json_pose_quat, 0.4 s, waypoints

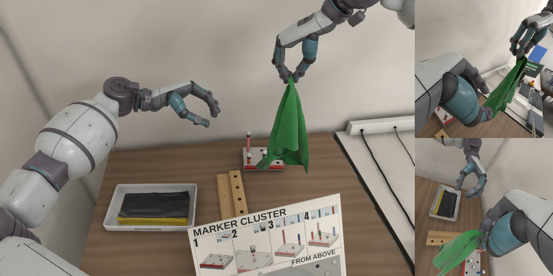R 652 -116 520, -1 -1 -100, 58 81 -1, 0, tips 22 51 152, 31 69 154, 6 67 153. L 681 109 423, -56 -64 -52, -67 72 -17, 28, tips 21 -34 153, 30 -82 154, 5 -82 155. Base. Camera 28 240 931, 73 -14 -66, -24 -97 -6
{"right": {"position": [0.652, -0.116, 0.520], "rotation": [0.002, -0.307, -0.952, 0.004], "gripper": 0.000, "thumb": [0.022, 0.051, 0.152], "index": [0.031, 0.069, 0.154], "middle": [0.006, 0.067, 0.153]}, "left": {"position": [0.681, 0.109, 0.423], "rotation": [0.421, 0.279, -0.827, 0.247], "gripper": 0.028, "thumb": [0.021, -0.034, 0.153], "index": [0.030, -0.082, 0.154], "middle": [0.005, -0.082, 0.155]}, "base": [0.000, 0.000, 0.000]}

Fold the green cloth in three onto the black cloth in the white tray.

{"right": {"position": [0.654, -0.117, 0.525], "rotation": [0.002, -0.337, -0.941, 0.004], "thumb": [0.024, 0.069, 0.145], "index": [0.030, 0.056, 0.149], "middle": [0.006, 0.063, 0.151]}, "left": {"position": [0.669, 0.070, 0.436], "rotation": [0.498, 0.327, -0.749, 0.291], "middle": [0.006, -0.082, 0.155]}}
